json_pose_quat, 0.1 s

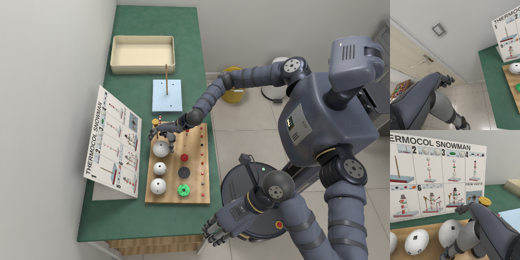R 636 -95 92, 28 40 -88, 82 -57 0, 96, tips 15 -12 123, 23 106 124, 6 106 125, -10 40 66, -21 39 60. L 462 316 349, 0 0 -100, -92 -38 0, 96, tips 15 12 123, 21 -106 124, 4 -106 125, -13 -107 122, -28 -104 102. Base. Camera 619 469 1090, -12 -53 -84, -99 11 7
{"right": {"position": [0.636, -0.095, 0.092], "rotation": [0.115, -0.859, -0.447, -0.220], "gripper": 0.096, "thumb": [0.015, -0.012, 0.123], "index": [0.023, 0.106, 0.124], "middle": [0.006, 0.106, 0.125], "ring": [-0.010, 0.040, 0.066], "little": [-0.021, 0.039, 0.060]}, "left": {"position": [0.462, 0.316, 0.349], "rotation": [0.002, 0.831, -0.557, 0.000], "gripper": 0.096, "thumb": [0.015, 0.012, 0.123], "index": [0.021, -0.106, 0.124], "middle": [0.004, -0.106, 0.125], "ring": [-0.013, -0.107, 0.122], "little": [-0.028, -0.104, 0.102]}, "base": [0.000, 0.000, 0.000]}

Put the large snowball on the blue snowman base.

{"right": {"position": [0.636, -0.095, 0.074], "middle": [0.005, 0.106, 0.125]}}
